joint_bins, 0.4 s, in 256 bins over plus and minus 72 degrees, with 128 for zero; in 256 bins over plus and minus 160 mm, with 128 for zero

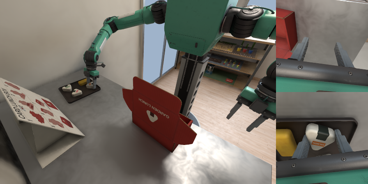R joints 57 64 -79 94 66 -59 28, 600 -427 20, 25 3 -97, -11 99 0, 56. L joints 63 87 -72 125 83 -69 37, 454 411 185, 20 -14 -97, 4 99 -13, 60. Torso joints 726. Base. Camera 940 350 570, -58 -54 -62, -68 73 0

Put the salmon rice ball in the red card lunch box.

129 129 129 130 129 125 128 122 128 128 128 128 128 128 128 138 128 128 128 128
